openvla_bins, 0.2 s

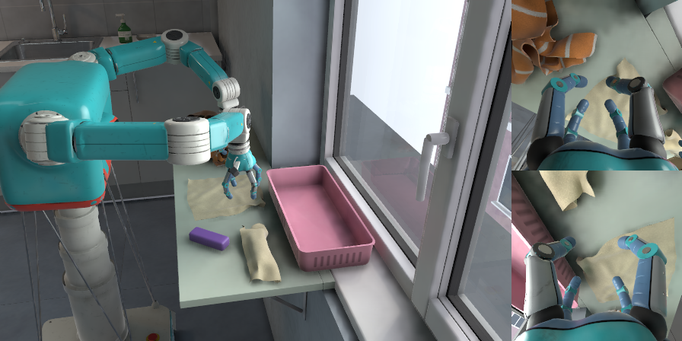R -36 53 1353, 8 87 49, -60 -35 72, 79, tips 0 -47 123, 47 0 123, 0 46 123, -46 0 123. L -78 -69 1585, 8 88 48, 98 -15 11, 40, tips 0 27 123, 27 0 123, 0 -27 124, -27 0 123. Base. Camera 768, -1 -88 -47

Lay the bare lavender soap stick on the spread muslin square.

123 128 121 126 103 118 160 128 128 128 128 128 128 128 128 128 128 128 128 121 122 127 127 127 131 82 128 128 128 128 128 128 128 128 128 128 128 128 128 128 128
